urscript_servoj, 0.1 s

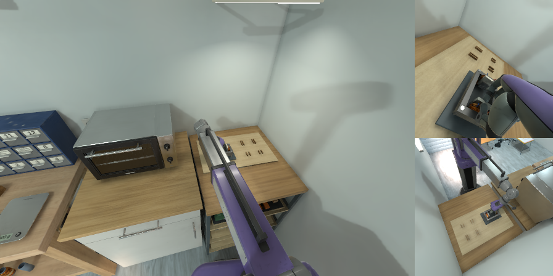R joints -12 88 201 -32 -95 102, 730 43 74, 1 7 -100, -2 -100 -7, 0, tips 18 39 102, 21 54 101, 7 33 70, -8 28 64, -17 31 56. Torso joints 650. Base. Camera 38 165 788, 75 -6 -66, -8 -100 0
servoj([-0.2076, 1.5433, 0.201, -0.5670, -1.6657, 1.7810])
rq_move(255)
set_thumb([0.018, 0.039, 0.102])
set_index([0.021, 0.054, 0.101])
set_middle([0.007, 0.033, 0.070])
set_ring([-0.008, 0.028, 0.064])
set_little([-0.017, 0.031, 0.056])
set_torso([0.650])
set_base([0.000, 0.000, 0.0000])

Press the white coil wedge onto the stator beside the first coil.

servoj([-0.2072, 1.5346, 0.202, -0.5646, -1.6627, 1.7837])
set_thumb([0.018, 0.049, 0.097])
set_index([0.021, 0.045, 0.097])
set_ring([-0.008, 0.028, 0.063])
set_little([-0.017, 0.031, 0.057])
set_torso([0.649])
set_base([0.000, 0.000, -0.0002])
